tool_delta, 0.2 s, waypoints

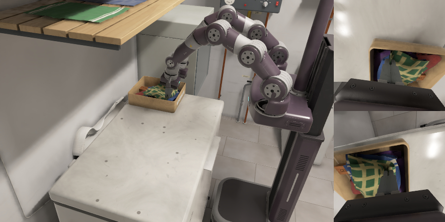R 60 738 1390, -19 98 -10, 94 15 -31, 2. L 23 730 1283, -9 98 19, -93 -15 33, 4. Base. Camera 812, 1 54 84, 100 -2 0

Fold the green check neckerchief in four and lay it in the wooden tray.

R503503500500500501498 L497497503500499500502 B500500500
